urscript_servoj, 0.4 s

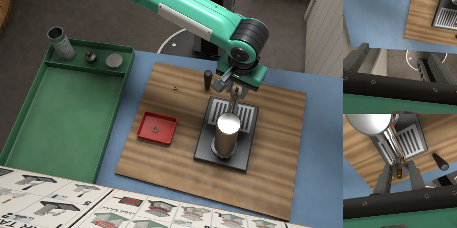R joints 82 -12 -99 64 -95 80 -89, 554 209 1007, 0 0 -100, -23 -97 0, 30. L joints 135 -13 129 108 -130 -59 -68, 499 469 1219, 0 0 -100, 0 -100 0, 110. Torso joints 781. Camera 1019 225 1785, -41 -19 -89, -30 95 -6
servoj([1.4258, -0.2163, -1.7241, 1.1239, -1.6527, 1.3956, -1.5460]) # right
rq_move(185) # right
servoj([2.3579, -0.2306, 2.2484, 1.8904, -2.2742, -1.0263, -1.1827]) # left
rq_move(0) # left
set_torso([0.781])

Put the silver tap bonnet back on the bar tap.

servoj([1.4141, -0.2119, -1.7080, 1.1278, -1.6726, 1.4020, -0.6366]) # right
rq_move(255) # right
